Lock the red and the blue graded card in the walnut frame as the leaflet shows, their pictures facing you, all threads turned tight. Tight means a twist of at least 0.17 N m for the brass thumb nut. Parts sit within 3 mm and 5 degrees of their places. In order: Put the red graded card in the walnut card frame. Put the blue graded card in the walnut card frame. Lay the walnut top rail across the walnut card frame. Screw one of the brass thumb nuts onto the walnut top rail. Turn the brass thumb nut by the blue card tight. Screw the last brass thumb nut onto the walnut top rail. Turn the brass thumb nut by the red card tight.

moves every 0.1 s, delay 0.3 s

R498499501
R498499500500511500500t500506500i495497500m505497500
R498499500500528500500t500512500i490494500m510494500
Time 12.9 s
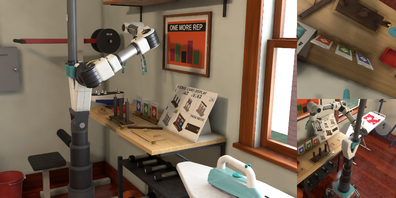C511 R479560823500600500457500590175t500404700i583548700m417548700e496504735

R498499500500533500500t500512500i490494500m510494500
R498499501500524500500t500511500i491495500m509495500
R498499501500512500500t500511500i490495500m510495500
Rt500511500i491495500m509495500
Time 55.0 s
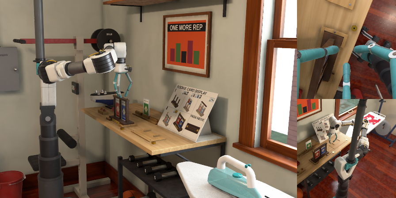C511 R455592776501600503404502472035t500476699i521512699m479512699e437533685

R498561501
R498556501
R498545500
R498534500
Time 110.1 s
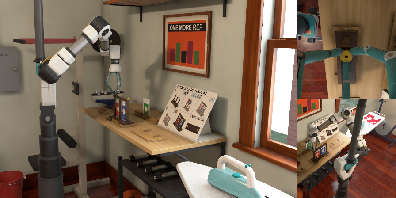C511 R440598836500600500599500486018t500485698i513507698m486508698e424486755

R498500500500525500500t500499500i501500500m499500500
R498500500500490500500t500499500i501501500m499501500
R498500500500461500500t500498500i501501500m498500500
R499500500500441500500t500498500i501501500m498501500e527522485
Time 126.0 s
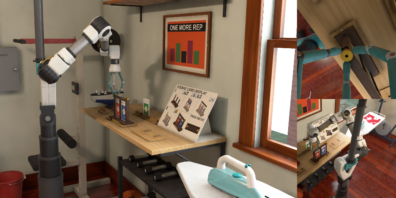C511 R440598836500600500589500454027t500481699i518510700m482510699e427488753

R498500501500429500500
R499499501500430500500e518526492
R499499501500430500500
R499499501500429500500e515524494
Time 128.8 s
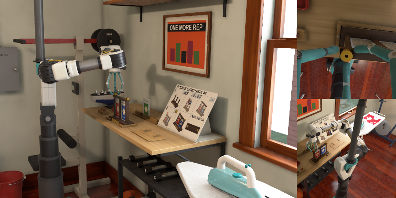C511 R440598836500600500511500401035t500476700i521512700m479512699e450532745

Rt500506500i495498500m504498500
R498499501500501499500
R498499501500502499500t500506500i495497500m504498500
Ri497498500m504498500
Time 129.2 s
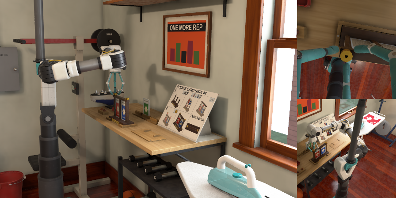C511 R440598836500600500515500401035t500476700i521512700m479512699e450533745

R498499501500502500500t500505499i496497499m504498499
R498500501500506500500t500509497i489494496m510494497
R498500500500524500500t500509497i489493496e499494499
R498499500500544500500t500507498i491495497m507495498
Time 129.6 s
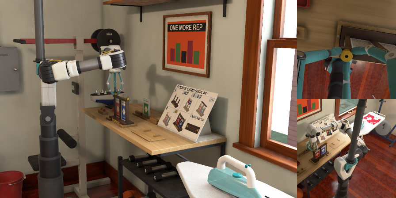C511 R440598836500600500513500401022t500483700i516509700m485509699e450533745

R498499500500559500500t500505498i492496497m505495498e497485498
R498499501500567500500m504495498
R499499501500569500500i493498498m503496498
R498499501500570500500t500506498i492497497m505495498e497488499
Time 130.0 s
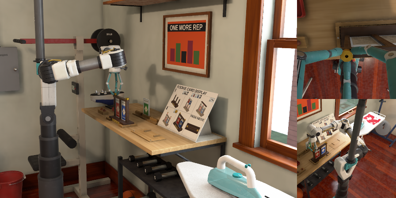C511 R440598836500600500484500401020t500485699i515508699m486509699e450531745

R498499501500570500500t500508498i489495497m508494497
R498499501500571500500t500510497i487494495m510492496e495483500
R498499501500571500500
R498499501500571500500i487494496
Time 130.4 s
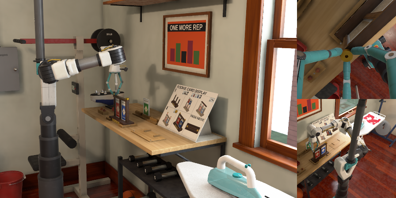C511 R440598836500600500421500439020t500484699i515508699m486509699e449527745

R498499501500571500500t500509497i490495496m507494497e495484499
R498499501500571500500i490495497
R498499501500571500500e493481499
R498499501500570500500i489495497m508493497
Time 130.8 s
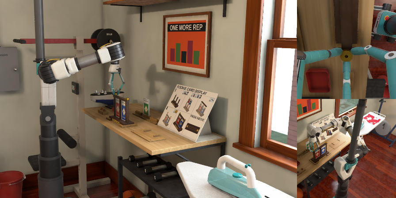C511 R440598836500600500401500513019t500484699i514508699m487509698e448522745

R499499501500570500500t500510497i488494496m509492496e492481500
R498499501500570500500t500509498i489495497m508493497
R499499501500571500500e491480501
R499499501500571500500
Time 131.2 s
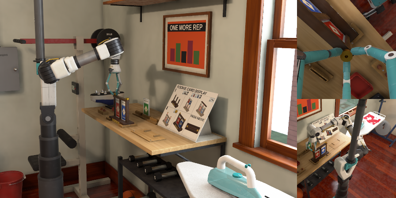C511 R440598836500600500439500579019t500484699i514508699m486508699e445516745

R499499501500571500500t500508497i491495496m508494497e489478502
R499499501500571500500t500507498i492495497m506495498
R499499501500571499500t500506498i493496497m505495498e486477503
R498499501500571499500
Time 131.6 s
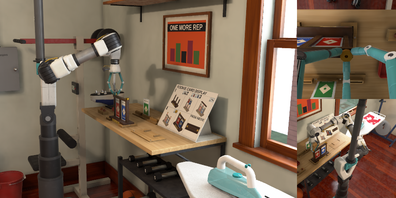C511 R440598836500600500512500599019t500484699i514509699m486508699e442509746

R498499500500571499500t500508498i491495497m507494497e484476505
R499499500500570500500t500510497i489494496m510492496
R499499500500570500500t500511496i487493495m512491495e481475508
R499499501500570500500t500510497m511491496
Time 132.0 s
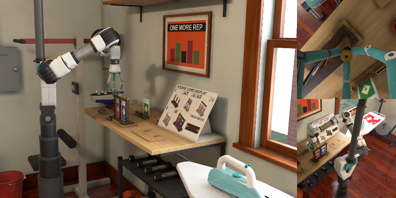C511 R440598836500600500579500561020t500484699i514508699m486509699e438502747

R498499501500571500500t500507498i491495497m506494497e477474511
R498499501500571499500t500508498i490494497m507493497
R498499500500571499500t500507498i491494497
R498499500500567499500t500506499i492495498m506494498e474476514
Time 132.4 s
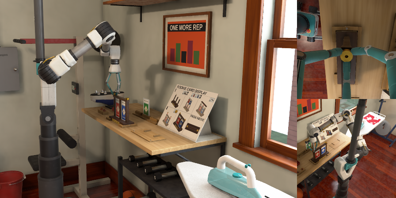C511 R440598836500600500599500489019t500485699i514509699m486509699e432494750

R499499500500548500500t500502499i497499499m502498499
R499499500500523500500t500499500i500501500m499500500
R499499501500489500500i501501500m498501500
R499499500500460500500t500498500i501501500m498501500e517515490
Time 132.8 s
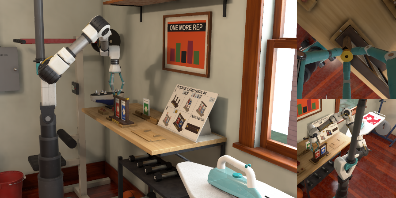C511 R440598836500600500564500423020t500484699i515508699m486509699e424486755

R499499500500441500500t500498500i502501500m498501500
R499499501500433500500t500494500i504502500m496502500
R498499501500430500500e526527486
R499499501500430500500m497501501
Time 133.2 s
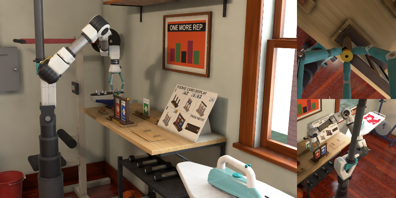C511 R440598836500600500573500431024t500482699i516510700m484510699e424486755

R498499501500429500500i501500500e521525489
R499499500500429500500t500499500
R499499500500429500500e518525491
R499499501500429500500
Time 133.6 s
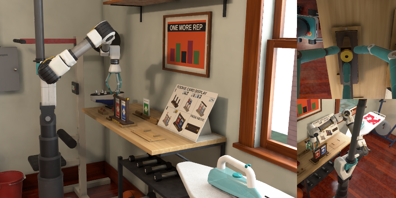C511 R440598836500600500600500501034t500477699i520512700m480512699e432494750

R499499501500429500500
R498500501500430500500e515525494
R499500501500430500500
R498499501500429499500e511521497
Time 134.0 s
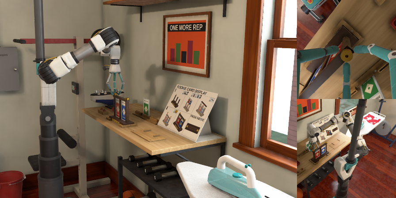C511 R440598836500600500570500572034t500476699i520512700m480512700e438502747

R498499501500429500500
R498499501500429500500e509519497
R499500501500429500500
R499500501500429499500
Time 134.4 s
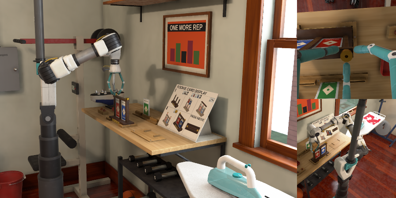C511 R440598836500600500499500600034t500476699i520512700m480512700e443510745

R498499501500429499500e508520498
R498499500500429499500
R498499501499429500500e506517499
R499499501499429500500
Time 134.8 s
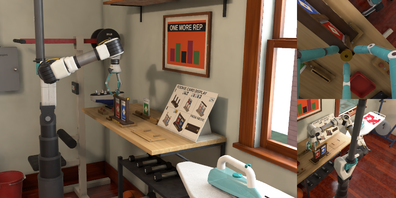C511 R440598836500600500428500570034t500476699i520512700m480512700e446516744

R499499501499430500500e505516500
R499499501500430500500
R498499500500429500500e505516497
R498499500500432500500
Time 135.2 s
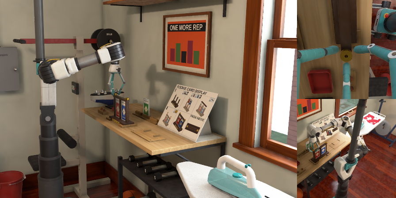C511 R440598836500600500400500499034t500476699i520512700m480512700e448522745

R498500501500451499500
R499499501500472499500
hold
hold
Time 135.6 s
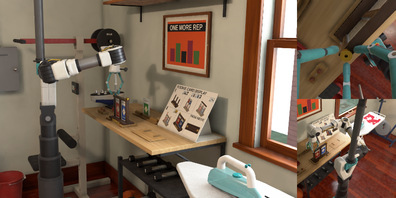C511 R440598836500600500429500430034t500476699i520512700m480512700e449527745

hold
hold
R498499501500498500500t500505500i496497500m505497500
R498499501500496500500
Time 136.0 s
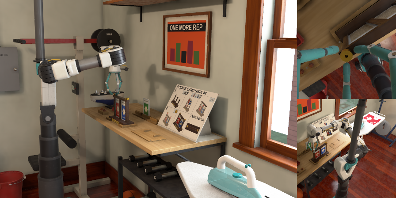C511 R440598836500600500441500419034t500476699i520512700m480512700e450529745

Rt500505500i496497500m505497500
Rt500501500i499500500m501499500
R499499500500501500500t500507498i490495497m509494497
R499499500500505500500t500516495i480489492m520488492
R499499500500523500500t500522492i472484487m528484487e499495497
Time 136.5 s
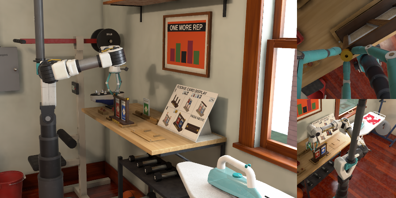C511 R440598836500600500444500417023t500481699i516509700m485509700e450529745

R498499501500544500500t500520493i475486489m526486488
R498499501500560500500t500517494i477488491m523486490e496485498
R498499501500567500500t500515494i478491491m521485490
R498498500500569500500t500512496i480495493m515487493
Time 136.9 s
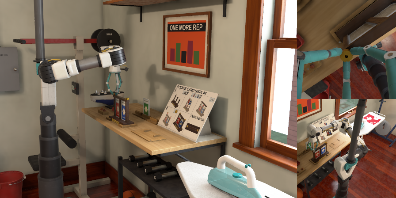C511 R440598836500600500434500425018t500484698i514506699m487508699e450529744

R498499500500570500500t500509497i484497495m512489495e495484499
R498499500500571500500t500510497i483497494m513488494
R498499501500571500500t500511497i483495494m515488493
R498499501500571500500m516489493e494482500
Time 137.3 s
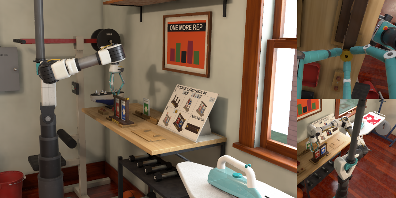C511 R440599836500600500401500488018t500484698i514506699m487508699e448524744

R499499501500570500500t500513496i481493493m519488492
R499498501500570500500t500515495i479492492m521487491e492480501
R499499501500571500500t500516495i478491491m522485490
R499499501500571500500e491480502
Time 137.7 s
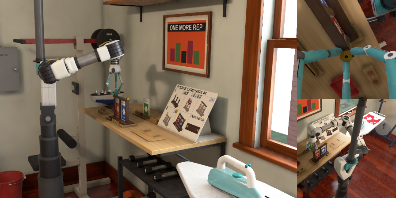C511 R440599836500600500421500562018t500484698i513507699m486508699e447519744

R499499501500571500500
R499499501500571500500t500515495m521486491e489478503
R499499501500570500500t500514495i479492492m520486491
R499498501500565500500
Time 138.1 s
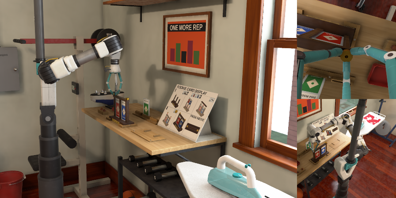C511 R440599836500600500487500599018t500485698i513507699m486508699e444512745

R499499500500558500500e489482503
R499499500500549500500
R498498500500542500500
R499499500500535500500t500508498i484497495m514488494
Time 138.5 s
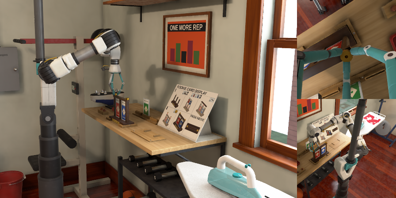C511 R440599836500600500559500581018t500485698i513507699m486508699e440506746

R499498500500529500500
R498499500500523500500t500510497i481497494m516486493
R498499500500518499500t500512496i479496493m517485492
R498499500500515499500t500513496i477496492m518484491e495493502
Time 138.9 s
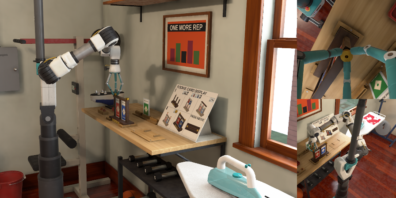C511 R440599836500600500589500546018t500484698i514507699m487509699e437501747

R499499500500513500500
R499499500500511500500t500512496i477497492m517483491
R499499500500510500500m516483492
R499499500500509500500
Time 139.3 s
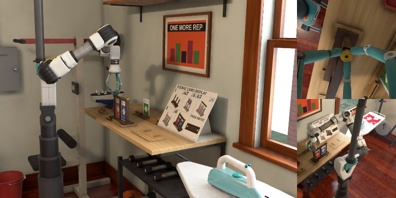C511 R440599836500600500596500527018t500485698i514506699m487509699e436499748

R499499500500508500500i477498493
R499499500500508500500
R499499500500507500500
Rt500511496i477499492m515482492
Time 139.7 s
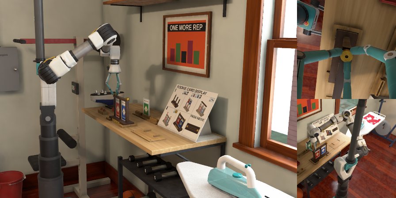C511 R440599836500600500599500517018t500485698i514506699m487509699e435497748

R499499500499503500500
hold
Ri476500492m517481491
Rt500513496i474499491m518480490
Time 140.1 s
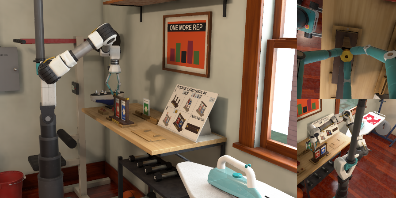C511 R440599836500600501599500510018t500485698i514506699m487509699e434497748

hold
R498498500500502500500
R498498500500505500500i474500491m517480490
R498499500500508500500
R498499500500510500500t500512496i474501491m516479490
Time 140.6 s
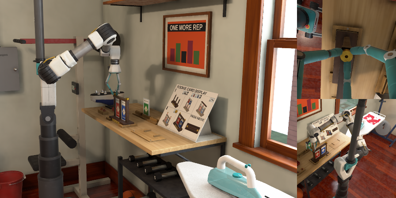C511 R440599836500600500600500509018t500485698i514506699m487509699e434497749

R498499500500511500500
R499499500500512500500e496494502
R499499500500510499500
hold
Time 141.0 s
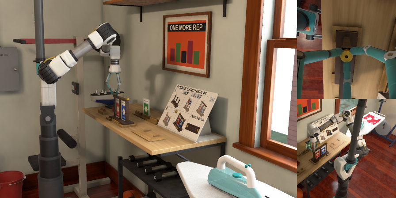C511 R440599836500600500600500503018t500485698i514507699m487509699e434496749

Rt500514496i473501491m518478490
Rt500516495i481491492m517478490
Rt500514496i500483498m513482493
Rt500511497i507487501m510488495
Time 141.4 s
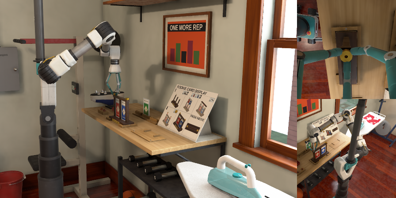C511 R440599836500600500600500493018t500484698i508513698m488508698e433494750

Rt500507498i507492502m506493497
R498499502500500500500t500502499i503499501m502505500
R498498503t500499500i500502500m499507501
R498497503t500499500i501502500m499507501
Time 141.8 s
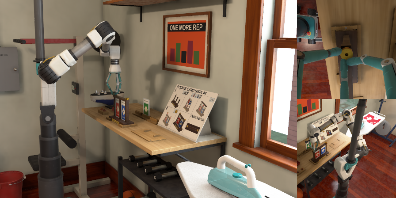C511 R440598835500600500600500491015t500483699i492510692m488498697e432494750

R498496502t500498500i502502500m498505500
R499495501t500497500i504502501m499504500
R499495501t500494500i511503502m496505500
R499496501t500494501i519502505m494506501
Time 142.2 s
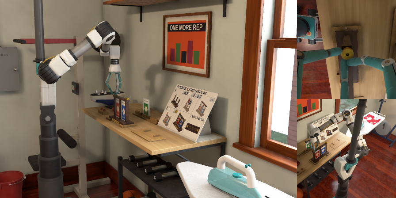C511 R440598835500600500600500491018t500482699i492513692m486503698e432494750

R498496501t500497501i520500505
Ri515498504
Ri509498502
hold
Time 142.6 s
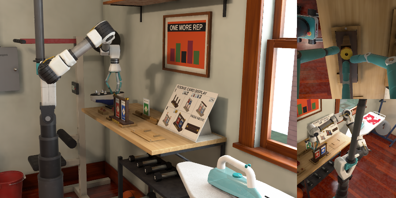C511 R440597836500600500600500491027t500476699i504515695m482510698e432494750

Rt500499500i503500501
hold
hold
R499500500500480500500t500501500i500499500
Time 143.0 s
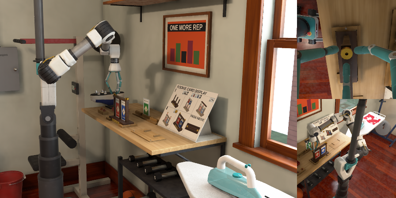C511 R440596836500600500600500491036t500475700i521513699m479512699e432493749

R499501501500460500500e513517494
R499502501500445500500
R499502501500439500500
R499502501500437500500e516524495
R498502501500436500500
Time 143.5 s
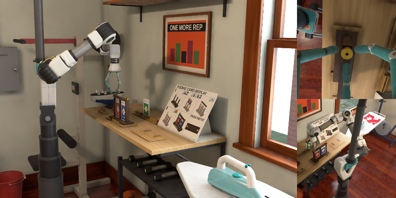C511 R440597836500600500599500516036t500476700i521512700m479512699e434495749

R498502502500436500500
R498502501500439499500t500503500i497498500m501499501e513522497
R499502501500456499500t500505500i495497500m503498501
Rt500505500m504498500
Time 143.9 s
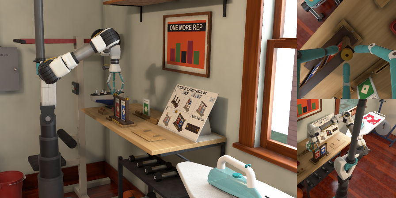C511 R440598836500600500566500576036t500476700i521512700m479512699e439503746

Rt500505500i495497500m505497500
R498499501499498500500t500504500m505497500
Rt500507498i491495497m509495497
R499499501500502500500t500510496i486492494m513492494
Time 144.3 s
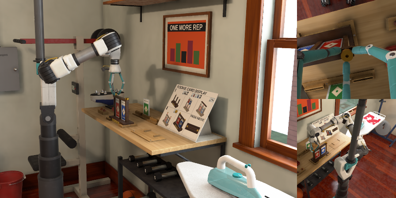C511 R440599836500600501525499597026t500481700i517509700m482510700e442508746

R499499501500505500500t500506497i490494496m509495496
R499498501500509500500i491495497m508497497
R498498501500511500500t500508497i487493495m511495496
R498498501500512500500t500511497i484491494m514492495
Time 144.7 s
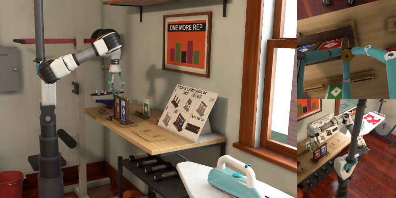C511 R440599836500600500525500597019t500485699i514508699m486507699e442509746

R498498501500511500500t500512496i482491493m515491494
R498498501500510500500
R498498501500509500500t500513496i480491493m515490494
R498498501500508500500t500515495i478490491m517488493
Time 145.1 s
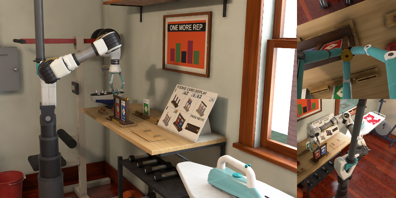C511 R440599836500600500536500593019t500485698i515507699m487508699e442508746

R498498501500507500500t500516495i475490490m518487492
R498498501500507499500t500516494i474490489m518486491
R498498501500506499500i475491490m517486492e497495500
R498498501500506500500t500515495m516486493
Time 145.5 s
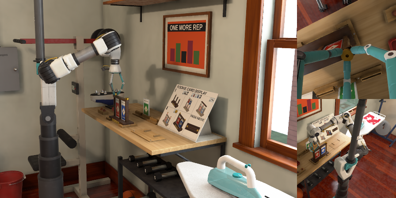C511 R440599836500600500545500589018t500485698i516506699m488509698e441507746

hold
R498498501500503500500
Ri474493490m515485492
Ri474494491m514485493
